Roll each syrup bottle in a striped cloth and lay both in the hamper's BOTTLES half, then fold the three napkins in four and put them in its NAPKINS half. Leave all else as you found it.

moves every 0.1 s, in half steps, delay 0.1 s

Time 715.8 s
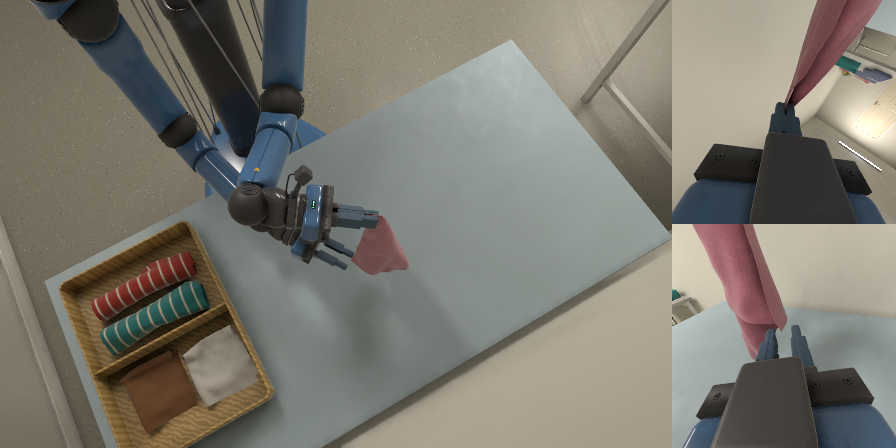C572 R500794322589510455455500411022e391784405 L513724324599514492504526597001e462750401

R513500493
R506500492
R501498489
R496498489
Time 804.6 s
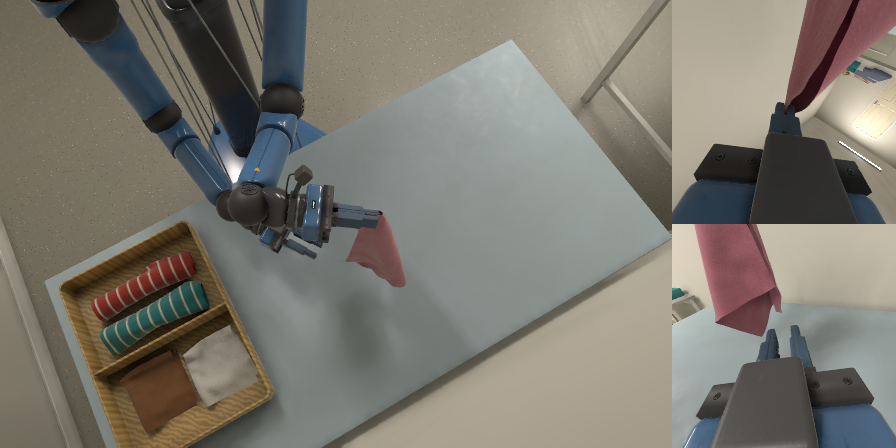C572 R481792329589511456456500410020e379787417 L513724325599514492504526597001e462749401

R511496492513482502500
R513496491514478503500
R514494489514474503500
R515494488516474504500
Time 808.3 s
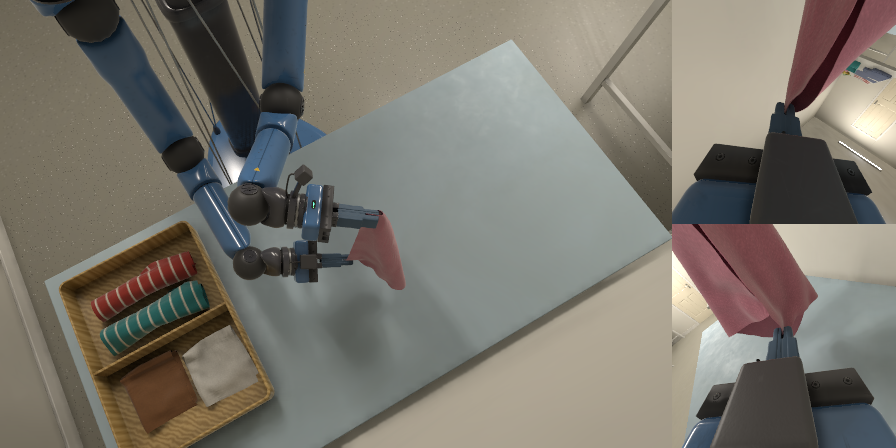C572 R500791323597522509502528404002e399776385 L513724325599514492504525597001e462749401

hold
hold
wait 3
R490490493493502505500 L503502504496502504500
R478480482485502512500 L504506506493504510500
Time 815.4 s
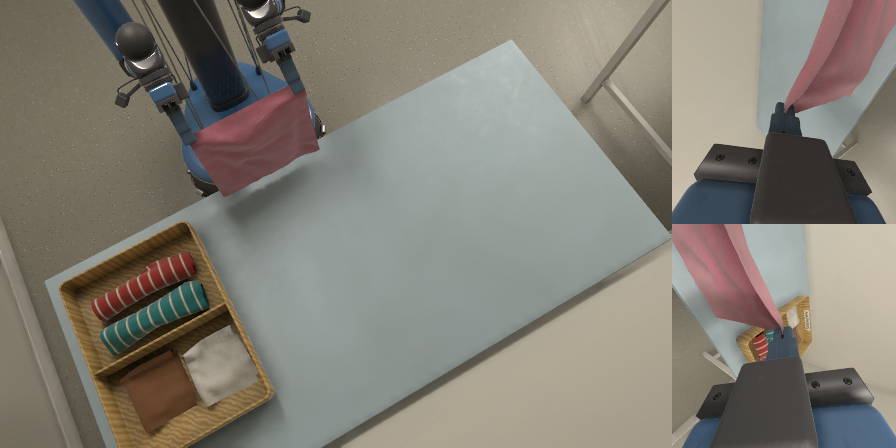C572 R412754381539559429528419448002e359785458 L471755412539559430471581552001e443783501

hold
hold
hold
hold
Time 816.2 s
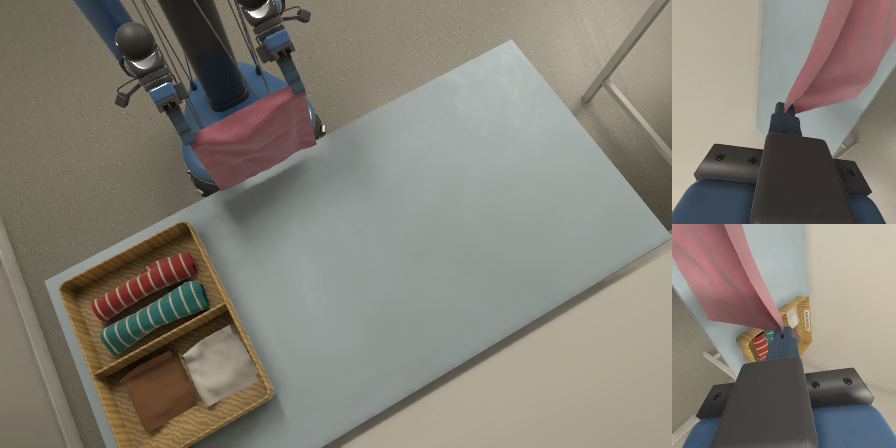C572 R412754381539559429528419448002e359785458 L471754412539559430471581551001e443783501

hold
hold
hold
hold
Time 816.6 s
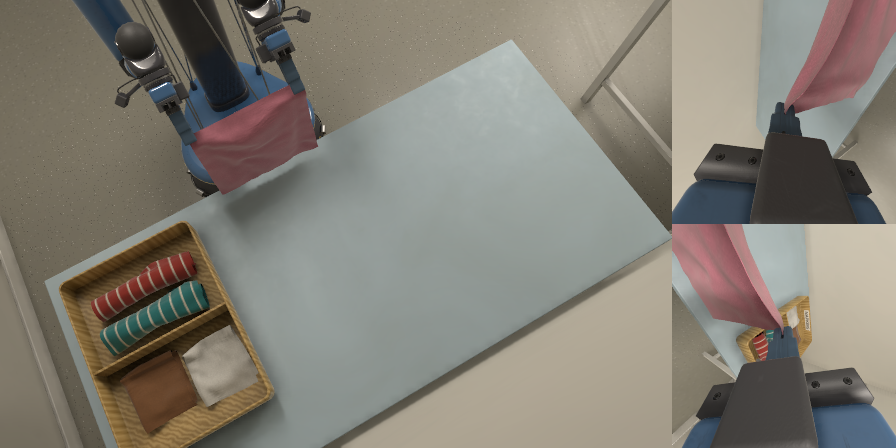C572 R412754381539559429528419448002e359785458 L471754412539559430471581552001e443783501

hold
hold
hold
R501500498 L500502500
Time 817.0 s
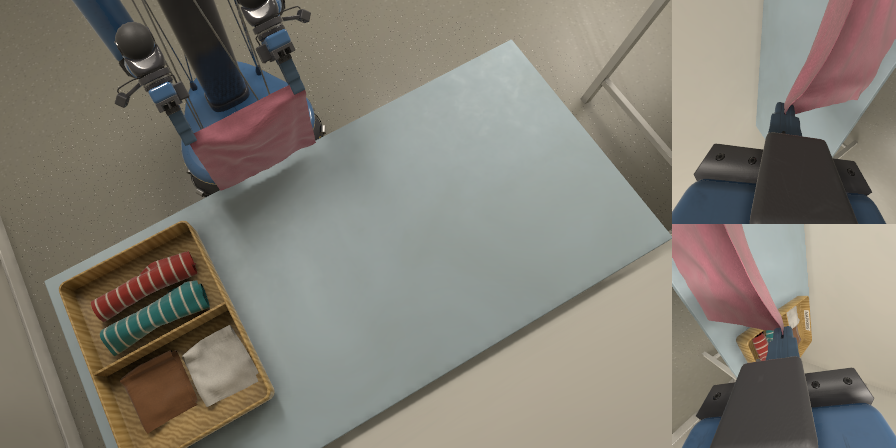C572 R412754381539559429528419448002e359785458 L471754412539559430471581552001e443783501

R504502497 L503504499
R504506496 L505506498
R504508496 L506506496
R505508494499498502500 L506508496
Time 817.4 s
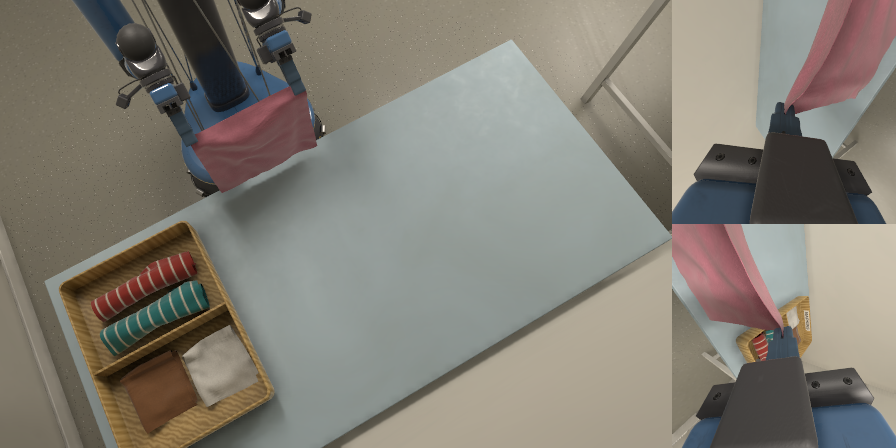C572 R412755380539559429528419448002e358785459 L472756412539559430471581552001e443784502

R508512488 L508514493
R515526474502500501500 L516526477
R522538460504500502500 L526538462502500501500
R523542454 L528544458504500502500
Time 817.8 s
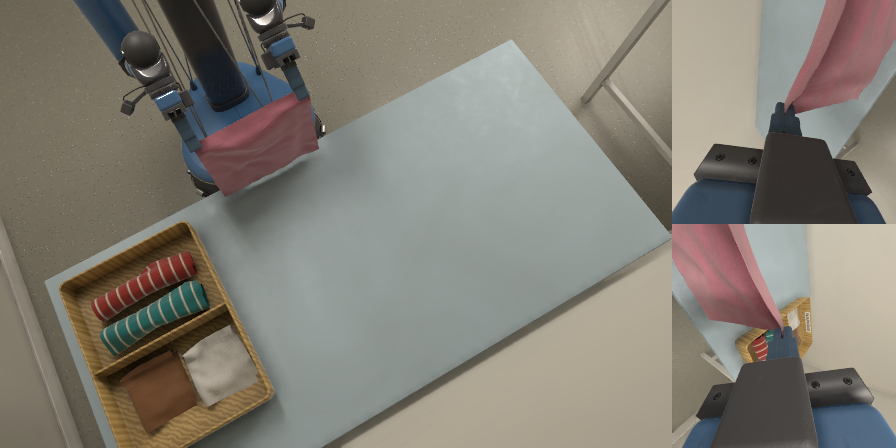C572 R415760376539560430529420448002e359785457 L474760408539559430471580552001e444784502

R522544457502500501500 L523544458
R522544462 L520542461502500501500
R521542463502500501500 L521540463
R521540463 L522540462502500501500
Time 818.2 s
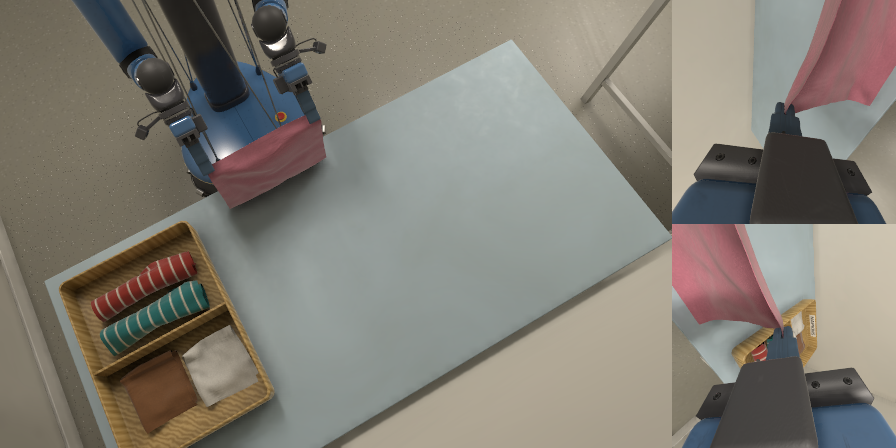C572 R420769367539561431530421447002e359784456 L479769400539561431470579554001e445783501

R522540460502500501500 L522540460
R523542458 L522542460502500501500
R523542458502500501500 L523542458504500502500
R522540460504500502500 L523540458
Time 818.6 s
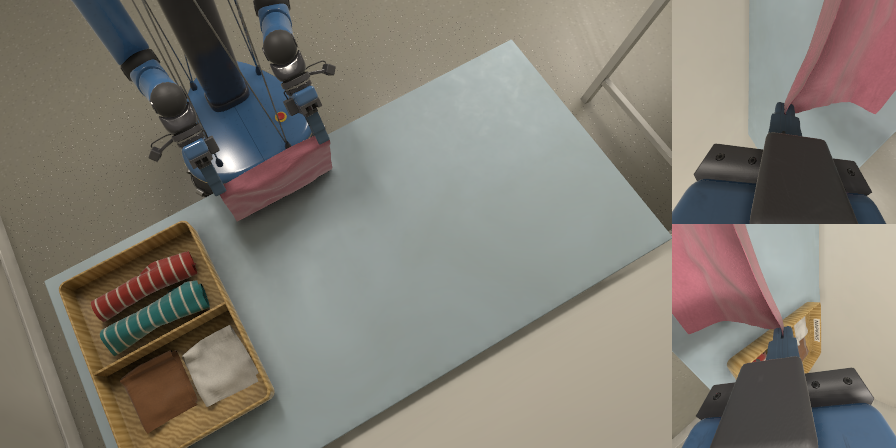C572 R425778358538563432530422445002e362783453 L484778391538563432470578555001e447782498

R523540458 L523540458501500503500
R525540454502500501500 L524542456503500504500
R526542453503500504500 L526542453
R527542451 L529542452502500501500
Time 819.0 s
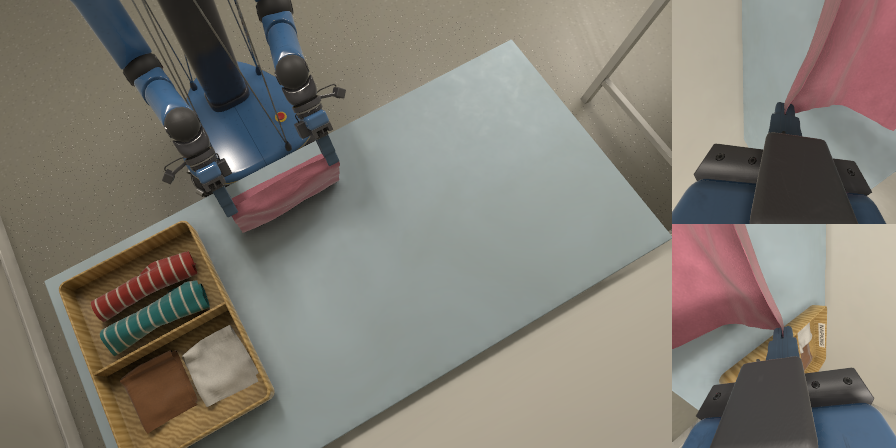C572 R431788347537565433531424443002e366780445 L491789380537565434468576557001e450779490

R526542453502498501500 L528542454502500501500
R522534460502498501500 L522534460504500502500
R517524471502500501500 L515524470
R507512486 L507512486
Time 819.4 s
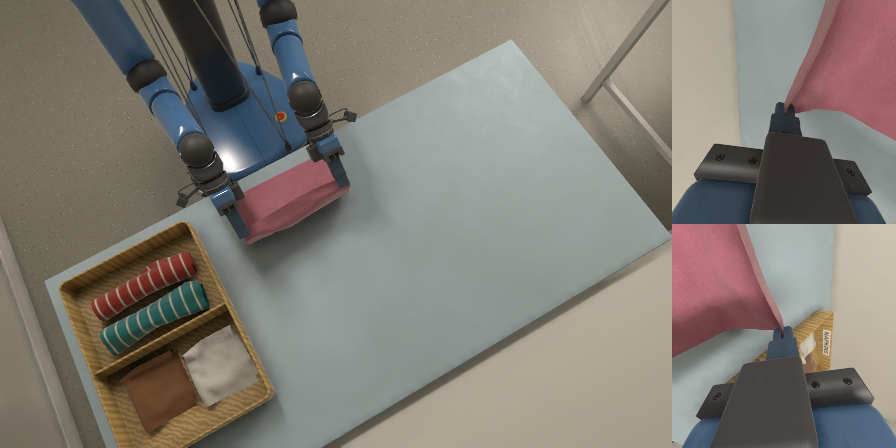C572 R436796338537566435533425442002e370777440 L496797371537567435467575558001e453776484

hold
R499498502 L499498502
hold
L500498500
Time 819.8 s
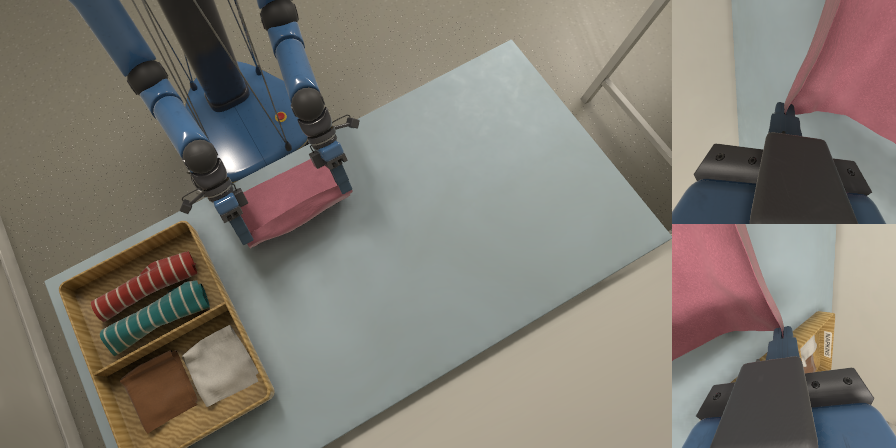C572 R437798336536567435533425442002e371776438 L497798369536567435467574558001e453775482

hold
R499500502 L499500502
R491504518 L493504519
R479508537 L483508538
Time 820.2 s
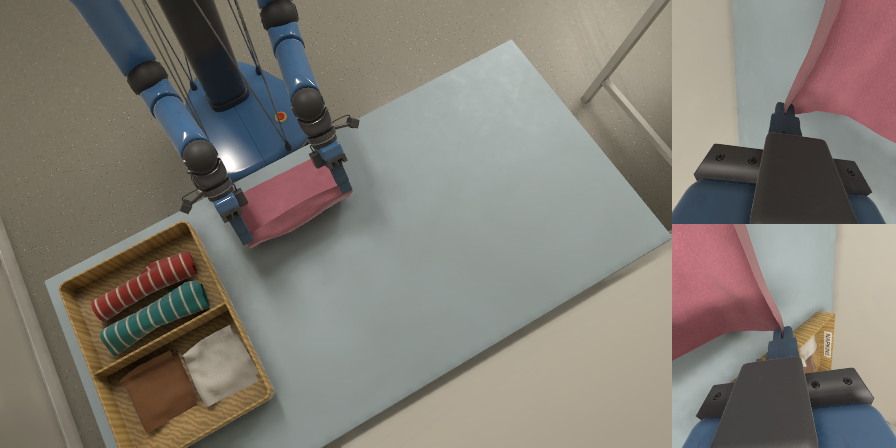C572 R437798336536567435533425442002e371776439 L497798369536567435467574558001e453775482

R471512553 L476510553
R468516560 L471512557
R469520556502500501500 L473518554
R474524547 L476522544502500501500
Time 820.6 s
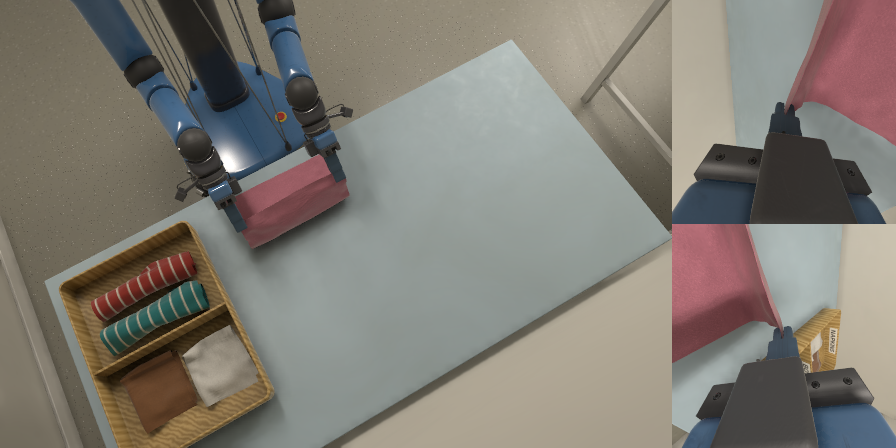C572 R431801347536567435533425442002e365781448 L492801379536567435467574558001e450780492

R478526540504500502500 L479526537504500502500
R478528538 L480528535504500502500
R479528541504500502500 L479528537504500502500
R479530541 L478530538504500502500
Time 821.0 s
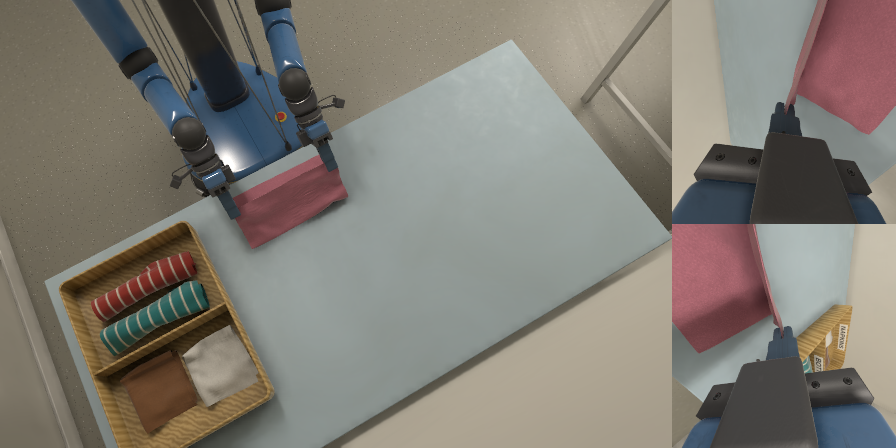C572 R426807356536568436533427440002e359784457 L487806388536568436467573560001e447783501

R477534542504500502500 L478534540504500502500
R474538543505500503500 L477540542505500503500
R478540540506500505500 L478540538507500504500
R481540533506500505500 L481538533507500504500
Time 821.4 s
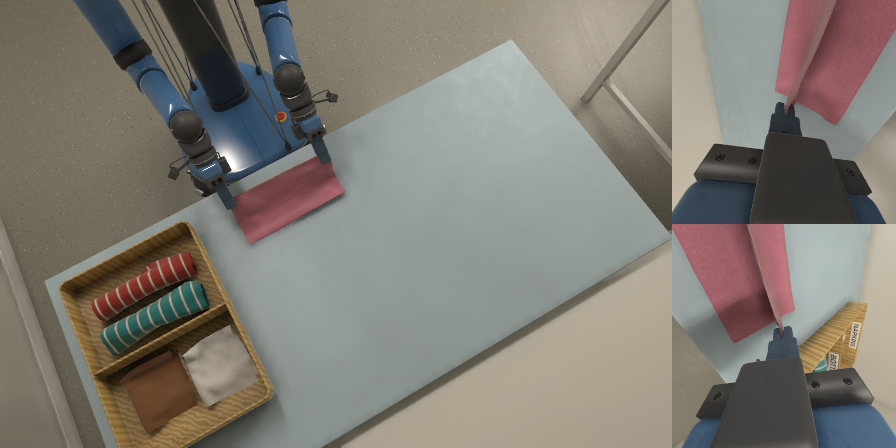C572 R420815367534571439535430438002e352786466 L481815398535571439465570562001e444786512

R487534521505500503500 L488536523
R496528509 L495530511501500503500
R498526504502500501500 L498524504501500503500
R498522504 L499520502502500501500
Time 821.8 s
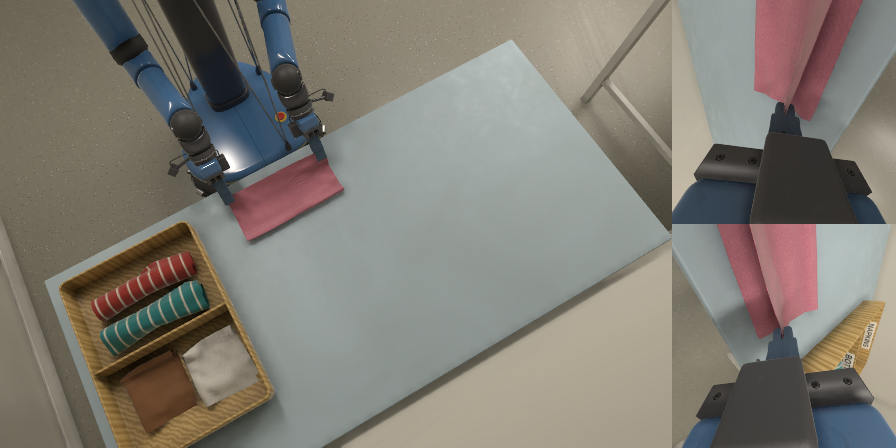C572 R418823371533574441536432436002e350787469 L479822402533573441464568564001e443786515

R498518504502500501500 L499518502
R499512502 L499512502502500501500
R500504500 L499506502
hold
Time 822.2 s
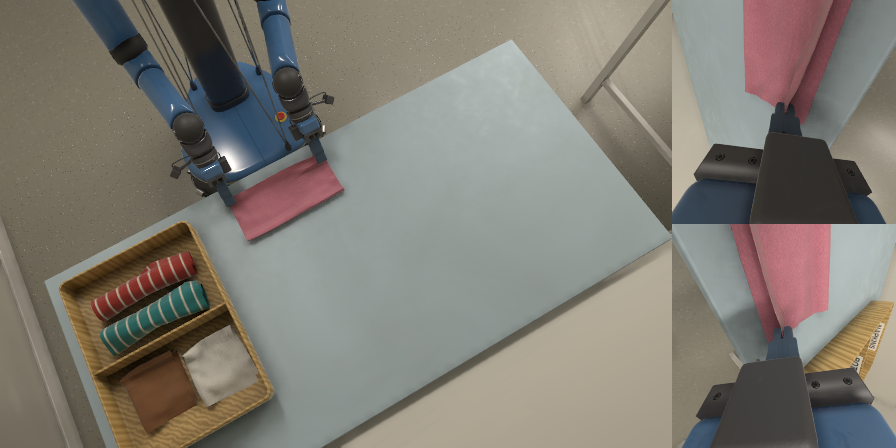C572 R418826371533574441536433435002e350787469 L479826402533574442464567565001e443786515

R500500500
hold
R500500500500500500510 L500502500500500500510
R500498500500500500506 L501500498500500500506
R501496498500500500508 L501498498500500500508
R501496498 L501496498
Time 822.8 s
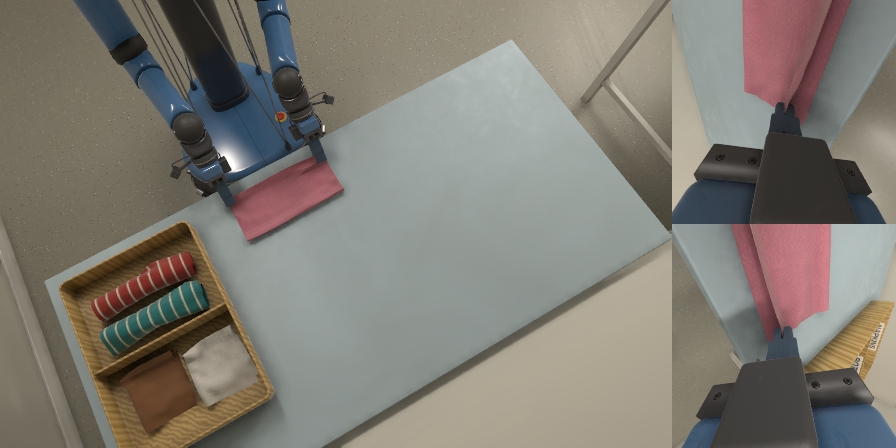C572 R417826371533574441536433435002e350787469 L479826402533574441464567565001e443786515

R501494498500500500508 L501494498500500500513
R501492498 L501492498
R500490500 L500490500
R497488505 L498488504
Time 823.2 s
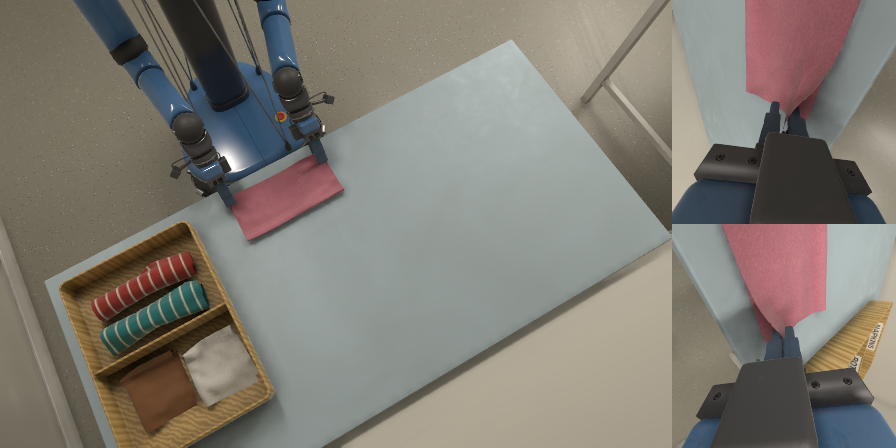C572 R418825371533574441536433435006e350787469 L479824402533574441464567565014e443786515

R495486511 L496484509
R492482516 L493480514
R490478520 L489480517
R491478518 L489480517
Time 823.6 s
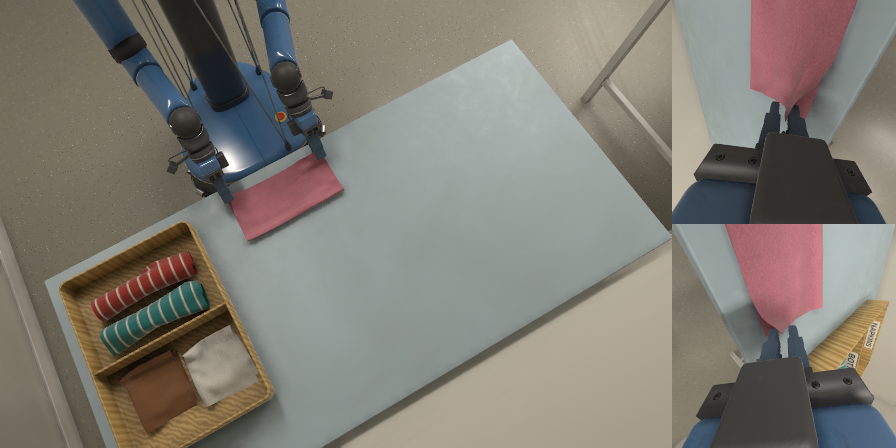C572 R416821373533574441536433435015e349787470 L478821404533574441464567565014e443786516

R493480514 L492480516500498500504
R502484510504506500500 L500482518501494503500
R512488508507514499503 L509484522503488508507
R520488510508518497500 L519486525503484513500
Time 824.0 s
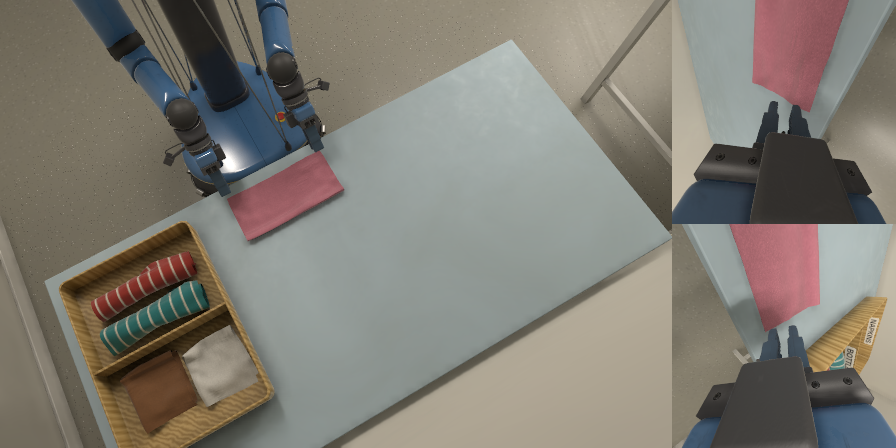C572 R416817376530576442532435432015e348787471 L477816409533576444459566563021e442786519

R524488514511522496505 L524486528502480514503
R528490516513526496500 L529486532502478514500
R531490518513528496500 L532486534502476514503
R535490520515528496500 L536488536502474514500
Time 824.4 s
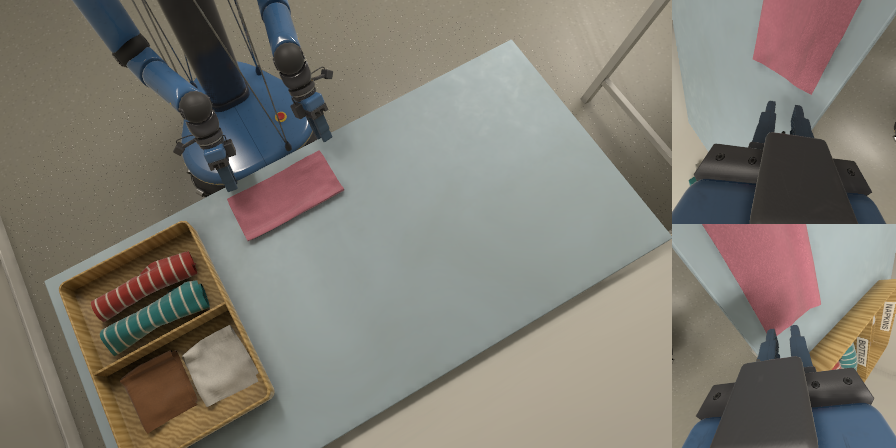C572 R422815380521580444516441421020e353786467 L483813416534580450442559556027e442787520

R537490521515528496503 L538488535503472517504
R538492522516530495500 L540488536503472517500
R540494522516530495500 L539490533504474515503
R539496520515528496500 L537490530504476515500
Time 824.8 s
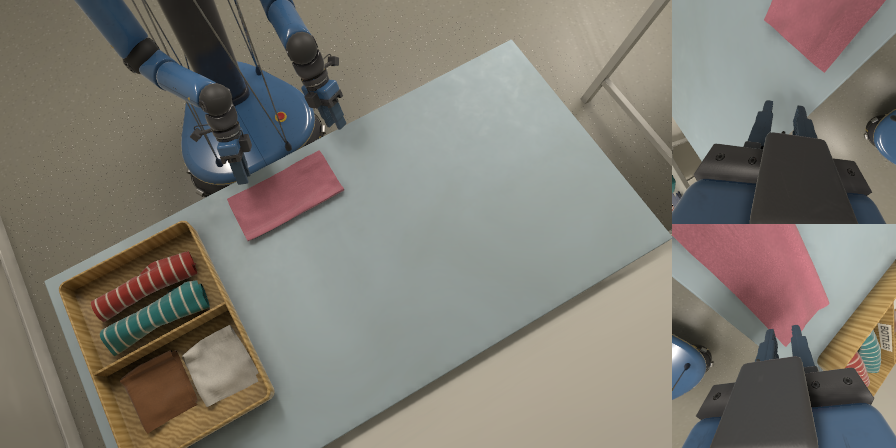C572 R431813385512586450496450413023e362784461 L492811424533585458425550543034e444786518

R538496519515528496503 L536488527502476514500
R539498520513528496500 L533490523502476514500
R541500521513526496500 L529494522502478514504
R542502519516526495500 L530494520503480513500
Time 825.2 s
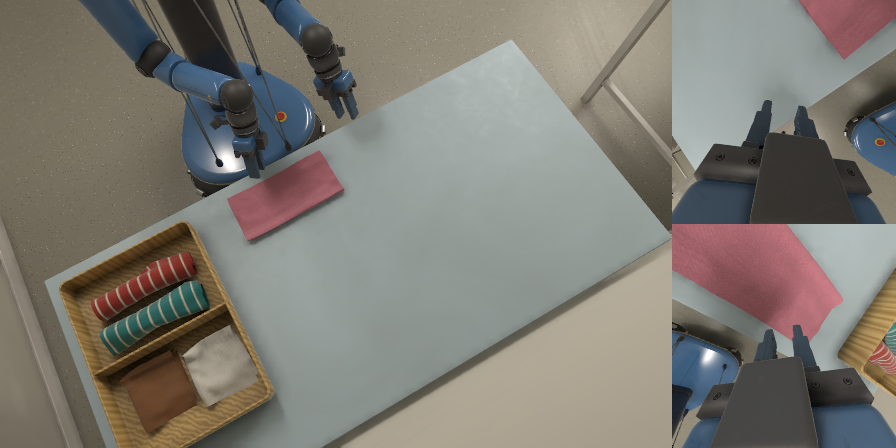C572 R439813389505590458476460412026e372781456 L499809429530589465413541529038e446786515

R546504516516528495500 L532494521503480513500
R550504516515530496500 L532494521503478513500
R553502520515530496503 L533492519503478513503
R554502518516530495500 L533492519502478514500
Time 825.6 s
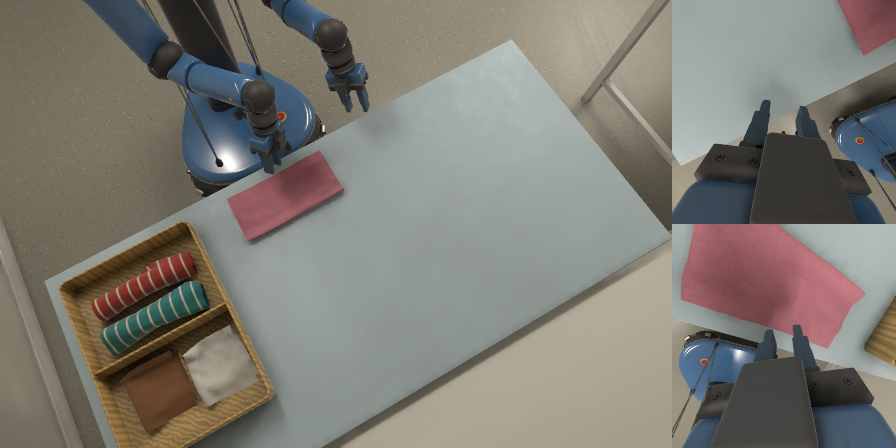C572 R449814393500594467458470415026e381778452 L505808433527592470407532517041e449785512

R552504517516528495500 L531492518502478514500
R552504517514528494500 L530494520503478513500
R552504517514530494500 L529494519503480513503
R550502516513528496500 L527494518503480513500
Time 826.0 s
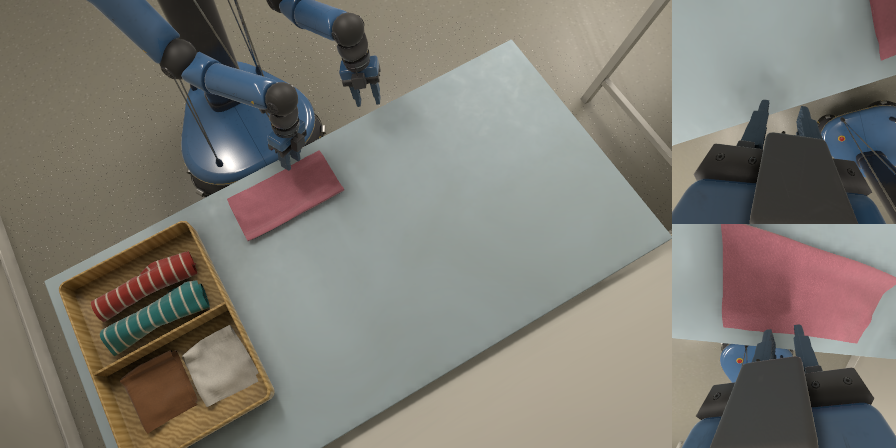C572 R460815396497598478438481424029e392771448 L512806437521595476403522501044e454784509

R548502515513526496500 L528494516501480512500
R546502514513526496500 L526496515501482512500
R543502513513526496503 L522496513501482512504
R538502510513522496500 L519496512502484510500
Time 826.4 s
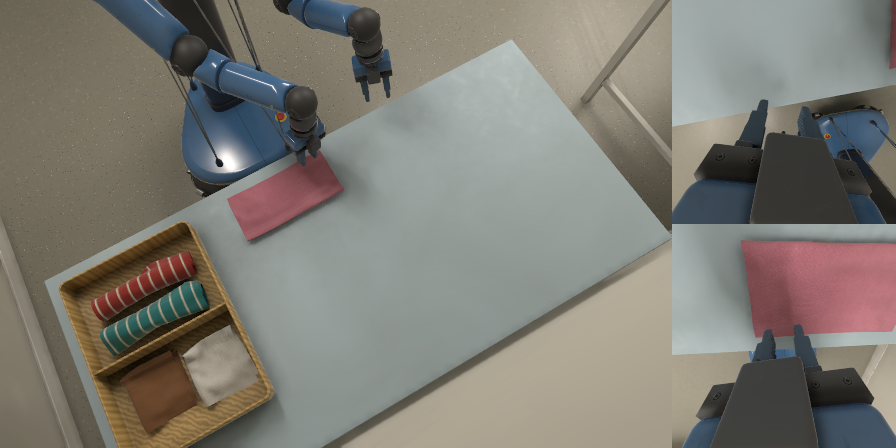C572 R472815400497599490422491439029e403760443 L519805441515597479402512485048e460782505

R531502509511520496500 L517494511503486508500
R525500508509518496500 L513496509501488507500
R521500508508516497500 L510496507501488507500
R512500504505510498500 L504498504
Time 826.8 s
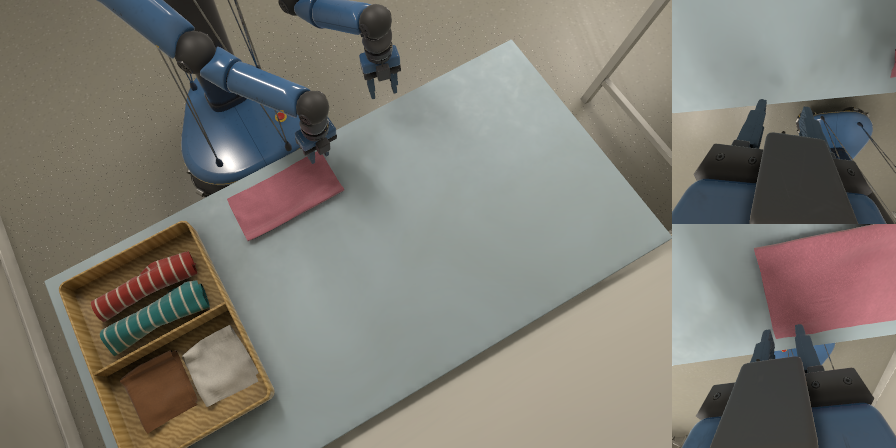C572 R478816402498600498413497450032e409754440 L522804443511598482403506476048e463781504

hold
hold
hold
L500498500 B502500500
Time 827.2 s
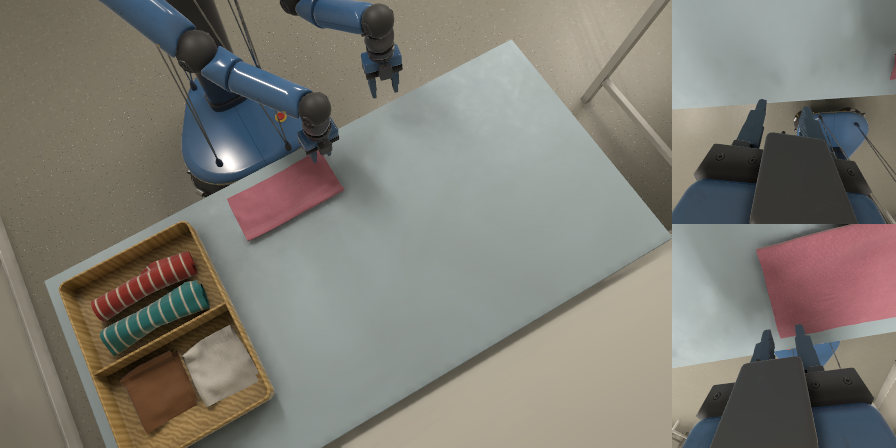C572 R479816402498600499413498451032e409753440 L522805443510598482403506475048e464781504

B507500500
B515500500
B519500500
B518500500
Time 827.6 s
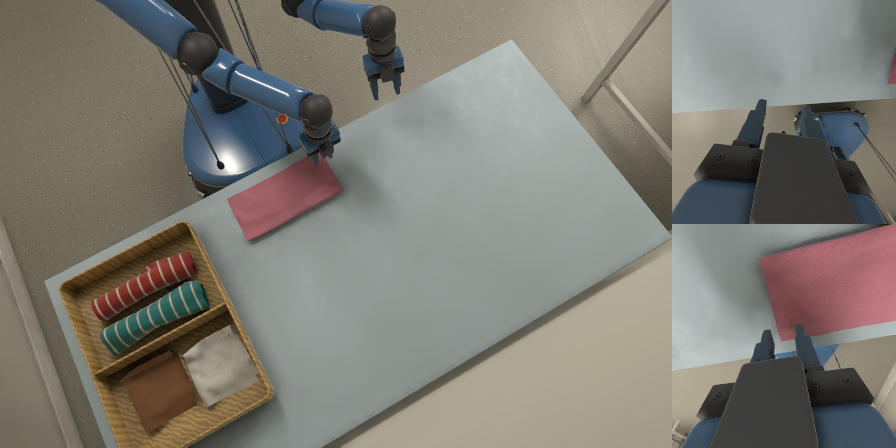C572 R481815398498600499413498451032e412753435 L525804439511598482403506475048e466781499

B511500500
hold
hold
hold
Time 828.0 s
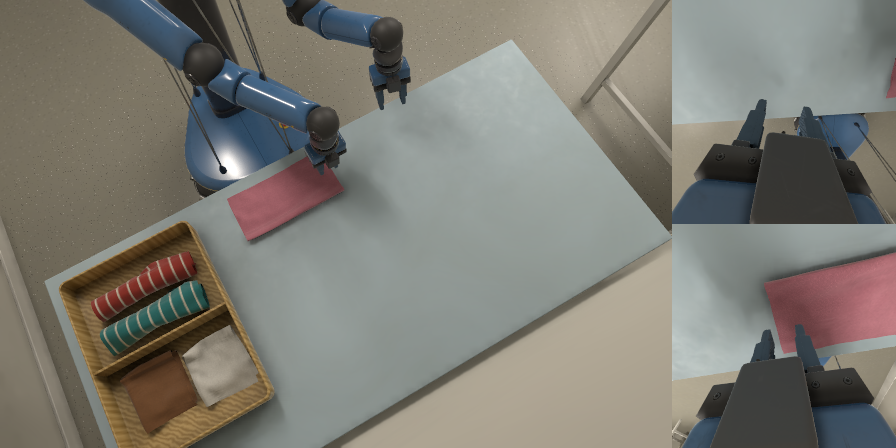C572 R483816394498600500413498451032e413753433 L526805436510598482403506475048e468781496

hold
hold
hold
hold
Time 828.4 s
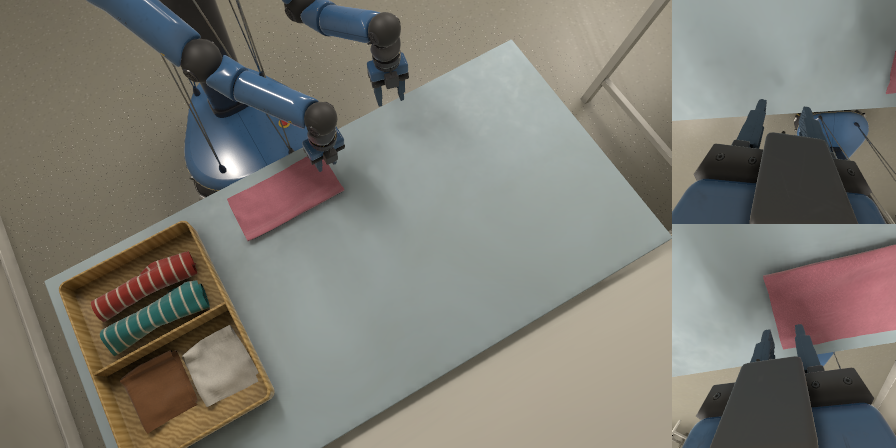C572 R483816395498600499413498451032e413753433 L526805436510598482403506475048e468781497

hold
hold
hold
R502518501499500502500
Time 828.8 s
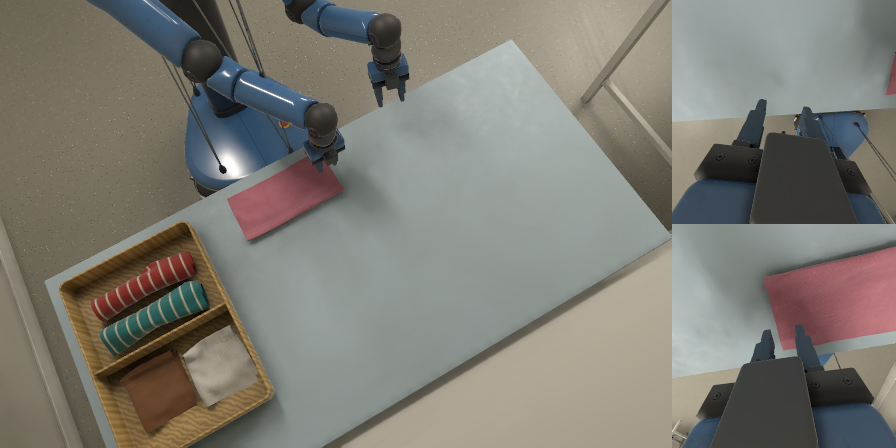C572 R482816395498600499413498451032e413753433 L526804436510598482403506475048e468781497

R502540501
R503548504498500504500
R503544504
R501532503
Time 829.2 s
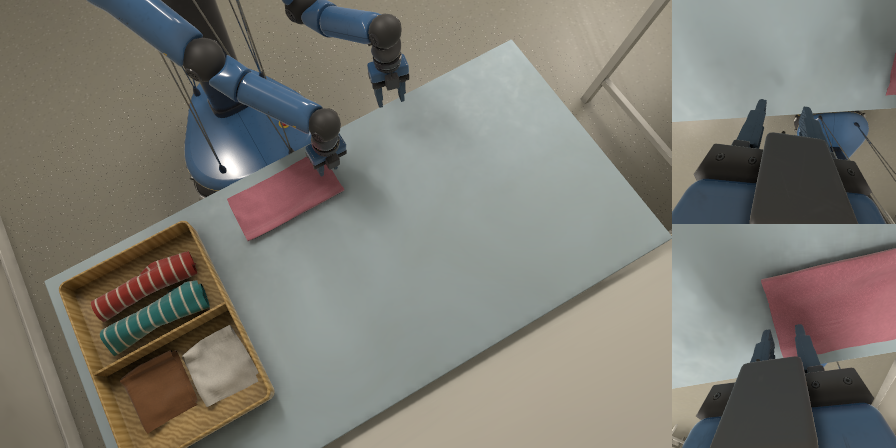C572 R483824396496600498413496451032e415751433 L526804436510598482403506475048e468781497

R499518502498500499500
R499510502
R499510502
R500508500
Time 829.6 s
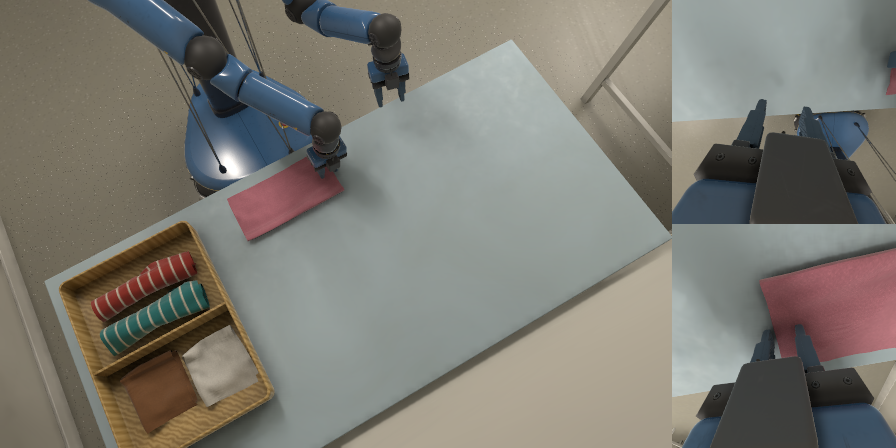C572 R483829396496600498413496451032e416749432 L526804436510598482403506475048e468781497

hold
R500500500
R500500500500500500495
hold
hold
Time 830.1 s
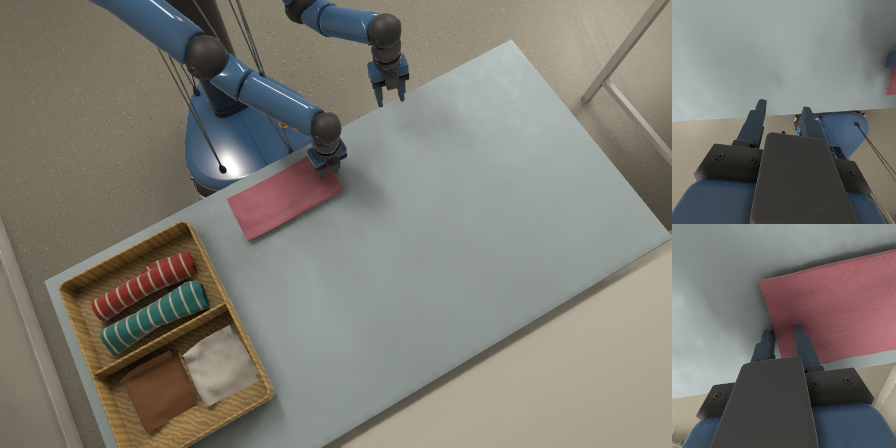C572 R483829396496600498413496451032e417748432 L526804436510598482403506475048e468781497

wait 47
R500500500500500500490
R498500499500500500490
R496500498
R495500497
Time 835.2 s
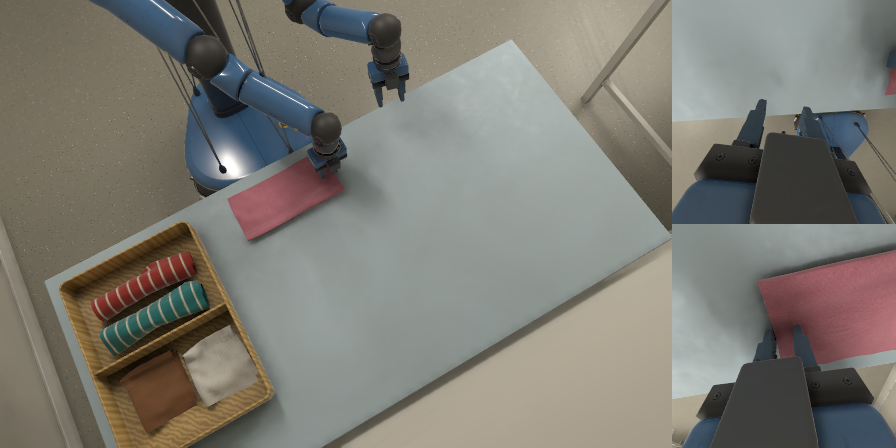C572 R483829396496600498413496451027e417748432 L526804436510598482403506475048e468781497

hold
R494502499500500500491
R494502499
R495500497
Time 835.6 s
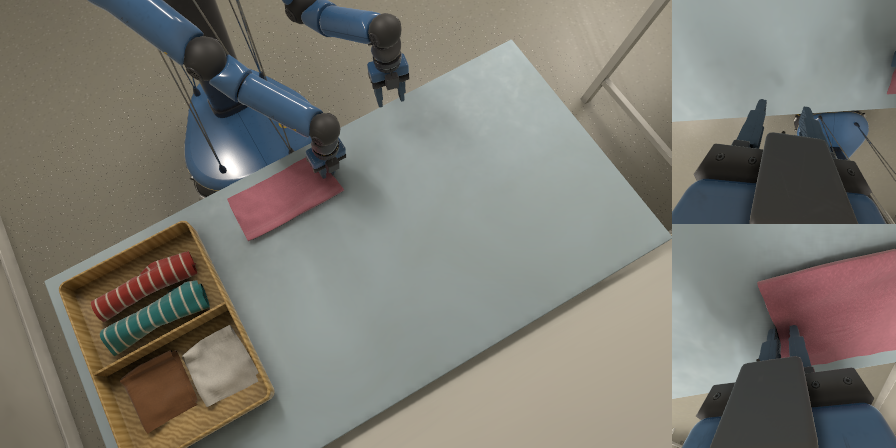C572 R482829395496600498413496451018e415750432 L526804436510598482403506475048e468781497

R495502497
R495504497500500500495
R495502497500500500495
R492506498
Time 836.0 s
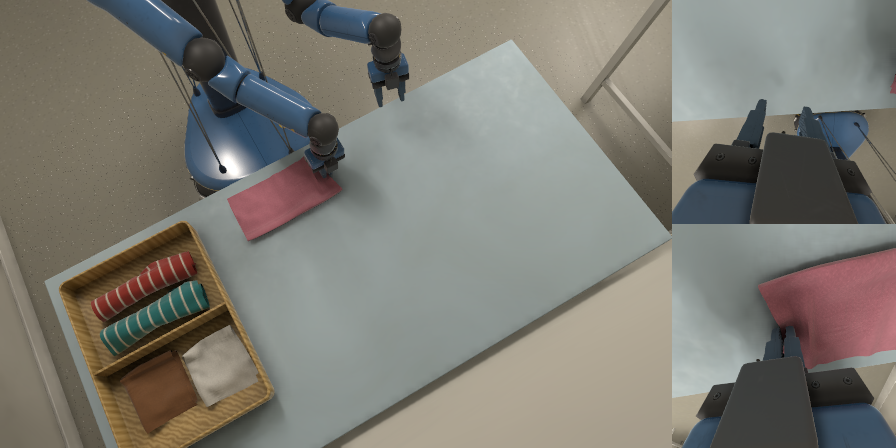C572 R481828395497600497413496451006e414751432 L526804436510598482403506475048e468781497

R493508496
hold
hold
hold
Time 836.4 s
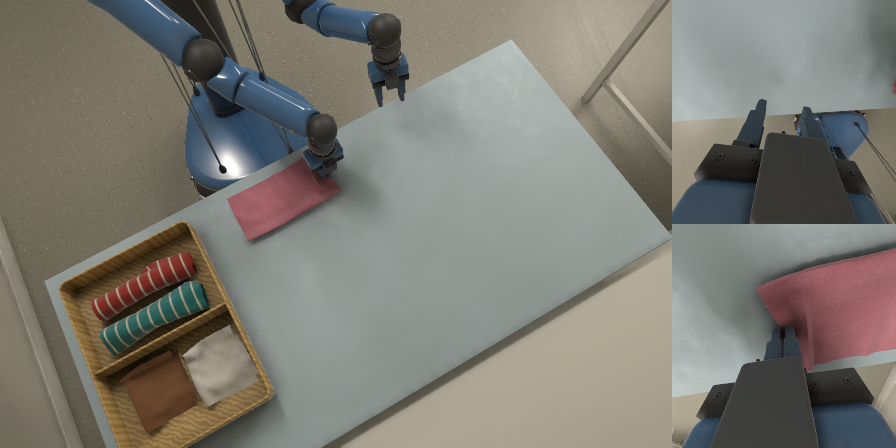C572 R481828394497600497413496451006e414751432 L526804436510598482403506475048e468781497

R496506500
R496504500
R496502498
R496498498499500502500
R495496497499500502490
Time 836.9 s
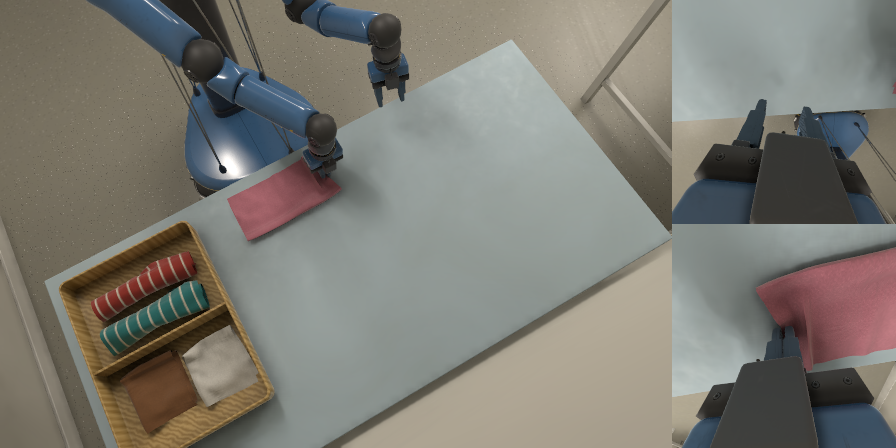C572 R480828394496600497413496451005e413752432 L526804436510598482403506475048e468781497

R496494500
R495490497499500502500
R495486497498500504500
R493480496497500505500
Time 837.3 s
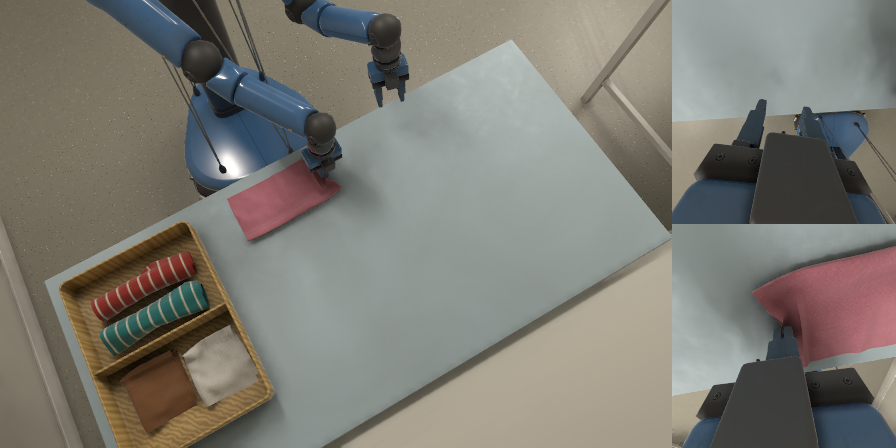C572 R479826394495600497413494451002e413753433 L526804436510598482403506475048e468781496

R493478496497500505500
R493482496
R493486496498500504500
hold
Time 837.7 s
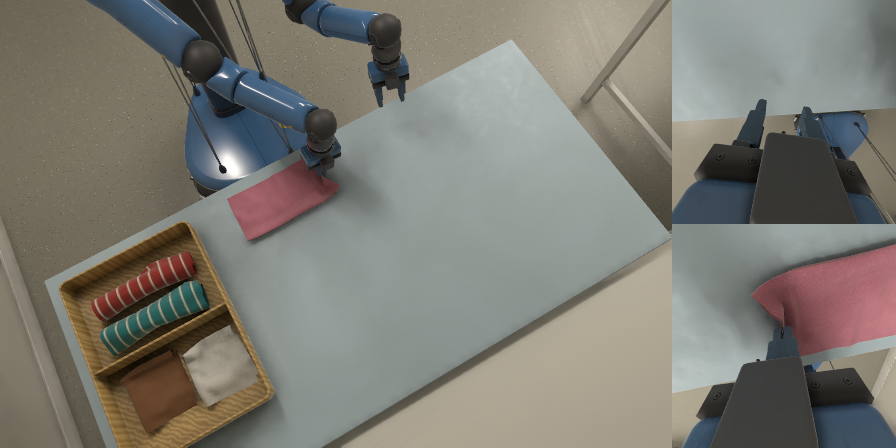C572 R478822393492600495413491451002e412754433 L526804436510598482403506475048e468781497

R500496500
hold
hold
R493488496
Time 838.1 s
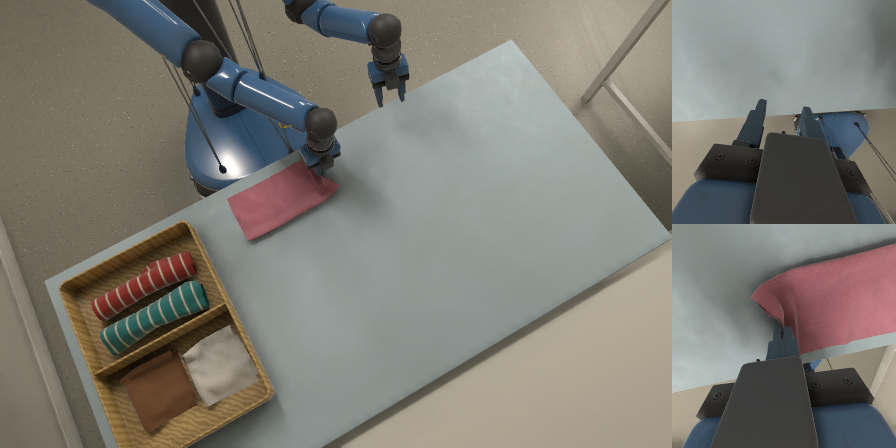C572 R478821393491599495413489451002e413753433 L526804436510598482403506475048e468781497

R486476493501500498500
R479466487502500496500
R474460485503500495500
R470460485504500496500
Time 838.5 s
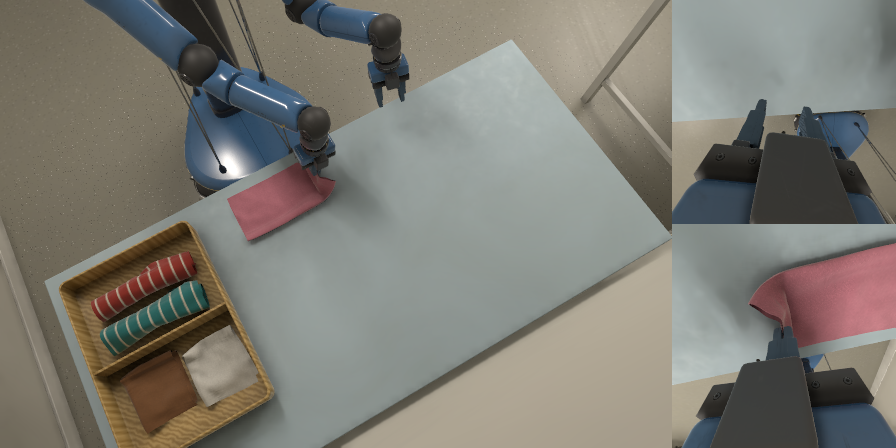C572 R474815391493600495413492451002e409757433 L526804436510598482403506475048e468781497

R468462484504500497500
R465466480503500495500
R456470476504500491500
R451474473508500488500
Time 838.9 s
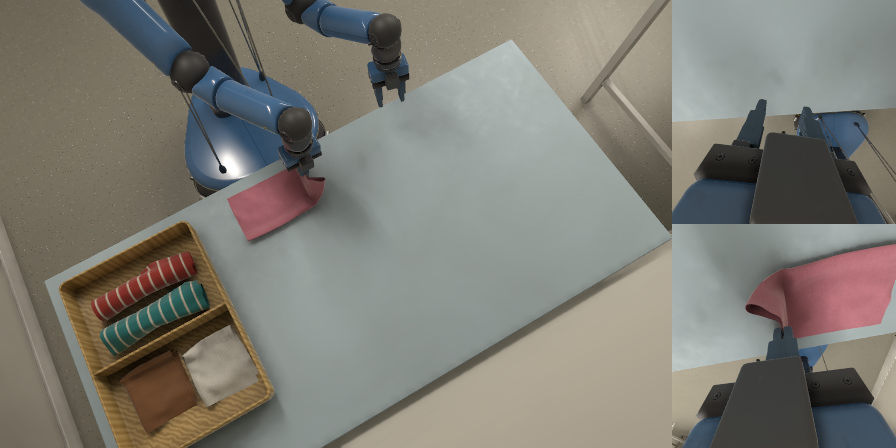C572 R465807386499600499413499451002e401763431 L526804436510598482403506475048e468781497

R447476471508500488500
R446480470506500487500
R446486470506500487500
R449496472508500488500
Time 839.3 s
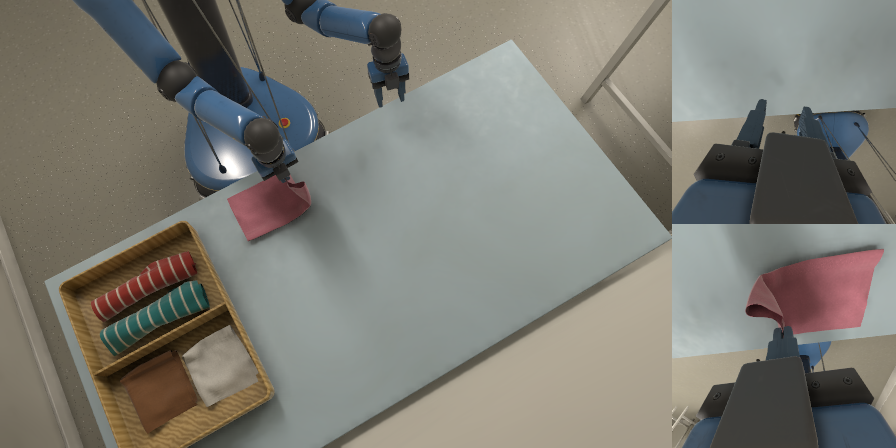C572 R455803380508600504413509451002e394766429 L526804436510598482403506475048e468781497

R451504473508500488500
R451510473505500489500
R451512473505500489500
R453514474506500487500
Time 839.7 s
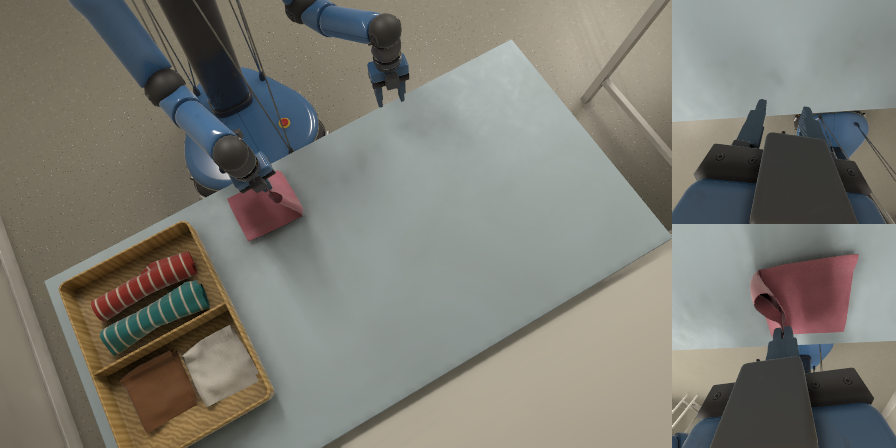C572 R444804374516598509414518452002e386770427 L526804436510598482403506475048e468781497

R454518475506500487500
R454526477507500490500
R454532475506500492500
R458538477504500493500
